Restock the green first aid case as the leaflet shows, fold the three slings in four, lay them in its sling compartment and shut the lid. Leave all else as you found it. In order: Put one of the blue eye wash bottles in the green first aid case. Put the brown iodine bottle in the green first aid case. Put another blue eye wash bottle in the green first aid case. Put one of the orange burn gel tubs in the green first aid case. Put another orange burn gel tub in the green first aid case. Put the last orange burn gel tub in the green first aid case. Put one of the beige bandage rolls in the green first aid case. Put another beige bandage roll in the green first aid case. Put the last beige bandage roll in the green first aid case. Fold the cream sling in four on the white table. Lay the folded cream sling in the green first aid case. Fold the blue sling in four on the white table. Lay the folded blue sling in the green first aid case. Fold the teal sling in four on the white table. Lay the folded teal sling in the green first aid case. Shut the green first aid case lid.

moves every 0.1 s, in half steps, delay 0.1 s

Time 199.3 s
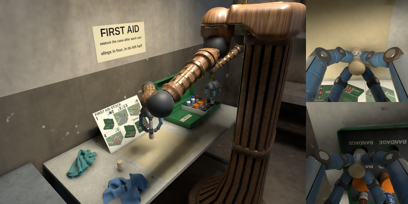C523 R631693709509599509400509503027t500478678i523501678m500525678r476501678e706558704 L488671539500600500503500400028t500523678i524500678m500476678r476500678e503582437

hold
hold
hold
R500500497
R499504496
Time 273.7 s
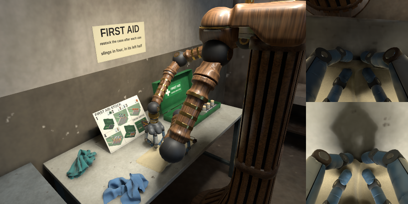C523 R493714561500600500599500510031t500477679i525500679m501527679r472499679e545579625 L532714530500600500510500401031t500523679i525500679m501472679r472501679e514630429

R506504497t500505500i494500500r505501500 L497504500t500495500i494500500m500504500r504499500
R507504499t500505500i494500500r505501500 L497504500t500495500i494500500m500504501r504499501
R507504499t500505500i494500500r505501500 L499504501t500495500i494500500m500504501r504499501
R507504499t500506500i494500499r505501500 L499506501t500495500i494500500m499505500r505499500
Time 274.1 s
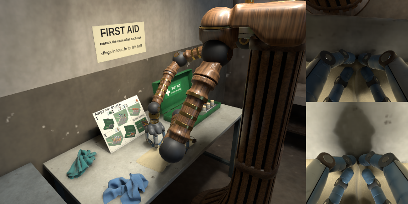C523 R494714560500600499599500510024t500483679i518500680m501527679r477499679e545579625 L531714530500600500510500401021t500517679i518500679m501477679r477501679e514630429

R507504499t500506499i493500499r505500500 L496506501t500494500i494500500m499506500r506499500
R508506500t500506499i494500499r505500500 L496506501t500494500i493500499m499506500r506499500
R508506500t500506500i494500500r505499500 L496506501t500494500i493499499m499506500r506500500
R507506499t500506499i493499500r505499500 L496508501t500496498i495499497m499504498r504500498
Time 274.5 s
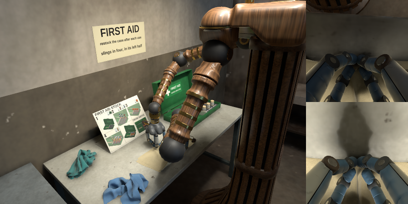C523 R494714560500600499599501510018t500489680i512501680m501527679r483501679e545579625 L531714531500600500510500401011t500512680i513501681m501481680r481500680e514630429

R509506497t500507500i492499501r505499500 L496508501t500487493i481499490m499517491r517500491
Rt500509499i491499499r506499500 L496506501t500478486i469498480m499529482r530500482
R509508497t500509498r507500499 Lt500473482i462498472m499536475r537501474
R508508500r508500500 Lm500533477r536501475
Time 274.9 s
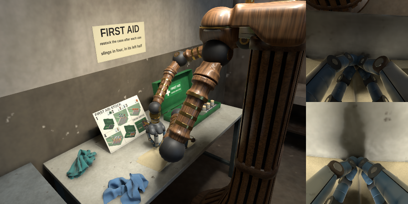C523 R494713559499600500599501510017t500489683i509501683m500527679r487500680e545579625 L530714531500600500510500401006t500509680i511502680m500484679r482499680e514630430

Rr509500500 Li464499473
Rr510499499
Rt500517492i481497491m500487494r516499489
Rt500527485i468497481m500475487r528499478
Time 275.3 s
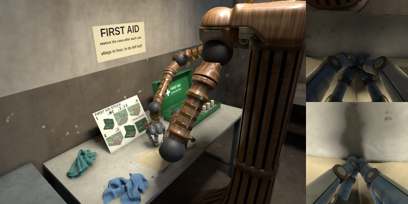C523 R495713559499600500599501510017t500490684i508503683m500527679r491501683e545578625 L530713531500600500510500401002t500508679i510501680m500486678r484499679e513630430

R507508501t500535479i458497471m500468480r537499468
Rm500474483r537498470
hold
hold
R506502500 L501502499
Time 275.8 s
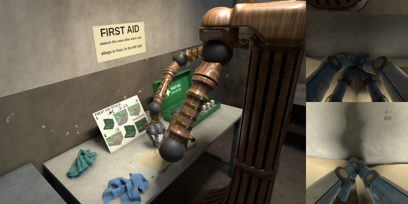C523 R495713559500600499599501510006t500493683i504505681m499519675r491502681e545579625 L530713531500600500510500401002t500508679i510501680m500486678r484499679e513630430

R506496500 L501498499
R504488501 L501490499
R501480501 L501482499
R501474501 L503476500
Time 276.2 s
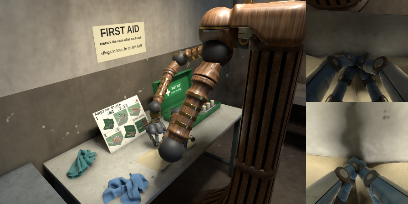C523 R495712559500600500599500510006t500493682i504505681m499519675r490503681e545578626 L530712531500600500510500401001t500508679i511501680m500487678r484498679e513630430

R501472501 L504472499
R501474501 L504472499
R503474500501500499500 L503474500500498500500
R501472501 L503474500
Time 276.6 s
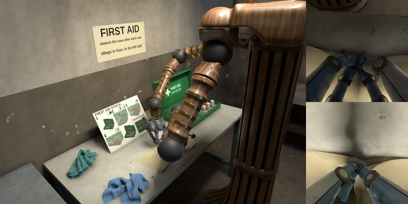C523 R495707559500600500599500510006t500493682i504505681m499519675r490503681e545574628 L530707531500600500510500401001t500508679i511501680m500487678r484498679e512629429

R500472500e496478504 L503474500500500500500
R501476501 L504476499
R501482501 L504482499
R501486501 L504488501e506502500
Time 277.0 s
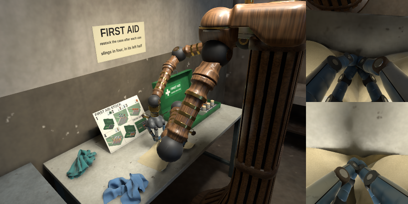C523 R495701560500600500599500510006t500493682i504505681m499519675r490503681e544570629 L530701531500600500511500401001t500508679i511501680m500487678r484498679e512628429

R503492500 L501492501
hold
R503500500500498500500
L503500500
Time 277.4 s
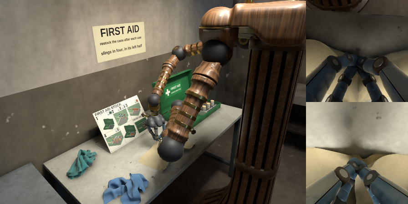C523 R495699560500600500599500510006t500493682i504505681m499519675r490503681e544569629 L530699531500600500511500401001t500508679i511501680m500487678r484498679e512628429

hold
hold
hold
hold
hold
R503498500
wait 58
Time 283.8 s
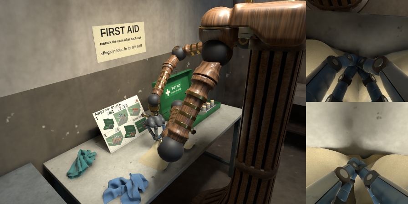C523 R495699560500600500599500511006t500493682i503506681m499519675r490503681e544569629 L530699531500600500511500401001t500508679i511501680m500487678r484498679e512629429

hold
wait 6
Rr538497471
hold
hold
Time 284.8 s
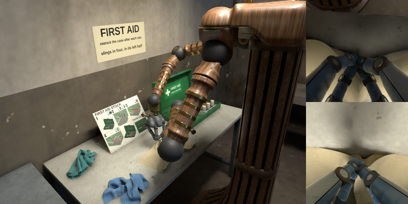C523 R495699560500600500599500511006t500493682i503506681m499519675r490503681e544569629 L530699531500600500511500401001t500508679i511501680m500487678r484498679e512629429

hold
hold
hold
hold
R503500500 L503500500501500501500
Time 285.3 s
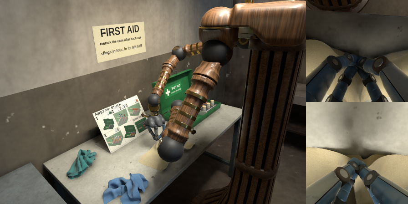C523 R495699560500600500599500511006t500493682i503506681m499519675r490503681e544569629 L530699531500600500511500401001t500508679i511501680m500487678r484498679e512629429

R503502500 L503502500503500503500
R503506500 L503508500504500504500
R503510500 L503512500506500506500
R501512501 L503514500506500506500
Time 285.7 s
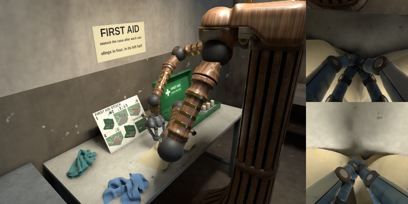C523 R495701560501600500599499511006t500493682i503506681m499519675r490503681e544570629 L530701531498600502511503401001t500508679i511501680m500487678r484498679e512628428

R500514503 L503514500506500509500
R501514501 L503516500507500510500
R503514500 L503516500508500509500
R503514500 L503516500507500507500
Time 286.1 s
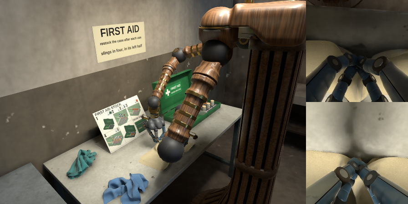C523 R494704560501600500599499511006t500493682i503506681m500519675r490503681e544572628 L530705531492599507511508401001t500508679i511501680m500487678r484498679e512627426

R503514500 L504516499507500507500e493494496
R501512501 L506514497504500507500e449474514
R501508501 L504510496503500506500e404450539
R501506501 L501508501504500504500e388436560
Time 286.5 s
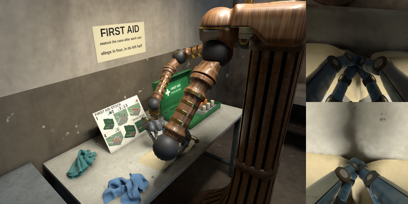C523 R494707560500600500599499511006t500493682i503506681m500519675r490503681e545575627 L530708531486598511510512401001t500508679i511501680m500487678r485498679e508624426

R503508500 L499504504504500504500e396438569
R503510500 L499500504e429456553
R503512500 L501500504e464476529
Le486488511
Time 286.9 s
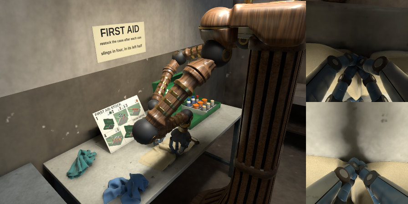C523 R494709560501600500599499511006t500493682i503506681m500519675r490503681e545576626 L529709531483598513510515402001t500508679i511501680m500487678r484498679e487612438

R504500499
hold
hold
R501498501t500530482i464496475m500476485r535497474
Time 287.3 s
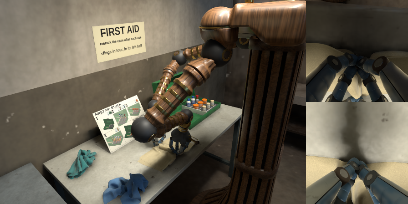C523 R494710560500600500599499511006t500493682i503506681m500519675r490503681e545577626 L529709532484598513510515402001t500508679i511501680m500487678r484498679e486611440

Rt500511492i485496489m500492493r515497487
R501496501501500501500t500485500i519496501m500521502r479497499
Rt500458499i553496499m501534504r455497499
R503496500501500501500t500452498i554496498m501533505r448498502
